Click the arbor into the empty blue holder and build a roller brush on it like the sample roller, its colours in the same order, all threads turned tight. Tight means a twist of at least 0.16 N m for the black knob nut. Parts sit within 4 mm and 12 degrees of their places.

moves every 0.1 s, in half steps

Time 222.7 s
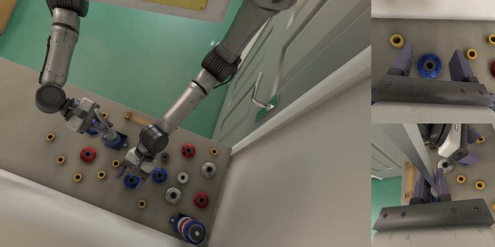C568 R462675307584547472468500405015e427636400 L478699268457554428414500551066e548645360

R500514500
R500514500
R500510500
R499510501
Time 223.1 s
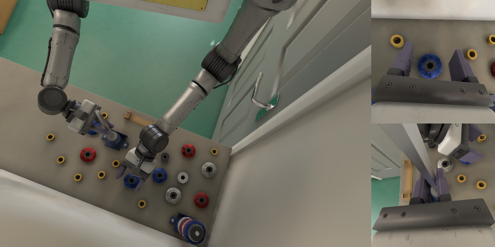C568 R462678307584546472468500405015e427636399 L478699268457554428414500551066e547645360

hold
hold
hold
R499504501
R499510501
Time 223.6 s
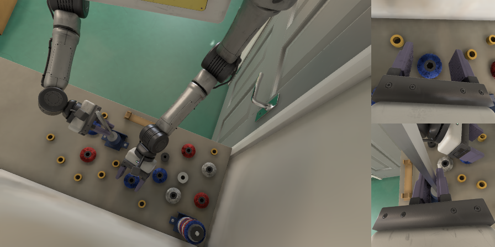C568 R462678307584546472468500405015e427637399 L478699268457554428414500551066e548645360

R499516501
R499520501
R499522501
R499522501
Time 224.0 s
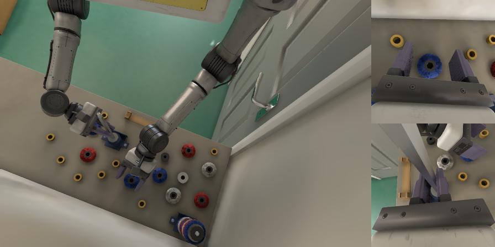C568 R462683307584546472468500405015e427637398 L478699268457554428414500551066e548645360

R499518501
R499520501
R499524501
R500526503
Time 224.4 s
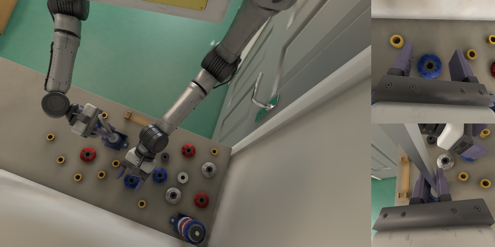C568 R463684307585545472469500405015e427637397 L478699268457554428414500551066e547645360

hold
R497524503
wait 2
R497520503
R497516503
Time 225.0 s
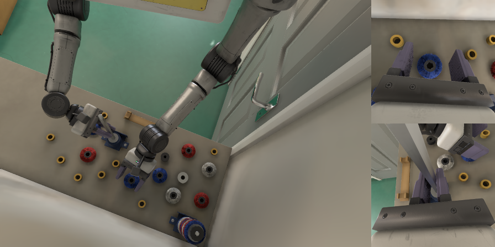C568 R463684307585544472469500405014e427637397 L478699268457554428414500551066e547645360

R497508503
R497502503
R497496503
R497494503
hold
